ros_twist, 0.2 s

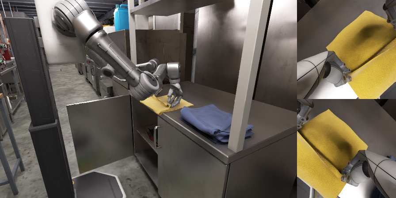R 592 -147 894, -52 -6 -85, 85 8 -53, 0, tips 17 41 135, 26 55 136, 9 57 136, -11 52 132. L 599 89 892, -52 6 -85, -85 9 53, 0, tips 17 -43 134, 27 -54 136, 8 -54 136, -11 -52 131. Base. Camera 19 -987 1280, 42 85 -32, 89 -45 -2

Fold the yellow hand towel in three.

right_twist: {linear: {x: 0.000, y: 0.000, z: 0.000}, angular: {x: 0.00, y: 0.00, z: 0.00}}
right_gripper: {position: 0.006}
right_thumb: {thumb_x: -0.025, thumb_y: -0.191, thumb_z: 0.070}
right_index: {index_x: 0.024, index_y: 0.153, index_z: 0.041}
right_middle: {middle_x: 0.008, middle_y: 0.111, middle_z: 0.026}
right_ring: {ring_x: 0.000, ring_y: 0.072, ring_z: 0.005}
left_twist: {linear: {x: 0.000, y: 0.000, z: 0.000}, angular: {x: 0.00, y: 0.00, z: 0.00}}
left_gripper: {position: 0.005}
left_thumb: {thumb_x: -0.030, thumb_y: 0.190, thumb_z: 0.070}
left_index: {index_x: 0.022, index_y: -0.151, index_z: 0.041}
left_middle: {middle_x: 0.008, middle_y: -0.116, middle_z: 0.025}
left_ring: {ring_x: 0.000, ring_y: -0.068, ring_z: 0.005}
cmd_vel: {linear: {x: 0.000, y: 0.000}, angular: {z: 0.00}}
